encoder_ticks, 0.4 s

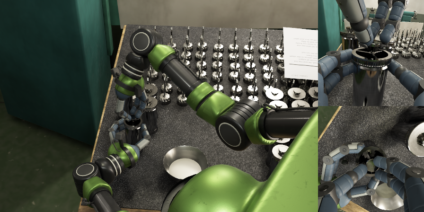R joints -5 47 63 40 -104 105, 711 -97 147, 1 -2 -100, 4 -100 2, 10, tips 0 -14 146, 12 12 146, -12 13 146. L joints -10 30 48 91 -81 -12, 706 -93 101, 63 -78 -2, -78 -63 0, 45, tips 0 31 145, 12 -32 146, -12 -30 146. Torso joints 580. Camera -161 511 1157, 57 -46 -68, -64 -77 -1
1990,2580,2770,2507,869,3241,10,0,-14,146,12,12,146,-12,13,146,1933,2392,2590,3086,1126,1916,45,0,31,145,12,-32,146,-12,-30,146,580

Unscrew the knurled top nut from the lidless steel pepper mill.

1975,2504,2920,2378,1044,3610,10,0,-14,145,12,14,148,-12,13,147,1931,2392,2584,3085,1127,1913,30,0,4,136,12,-9,139,-12,-8,140,580
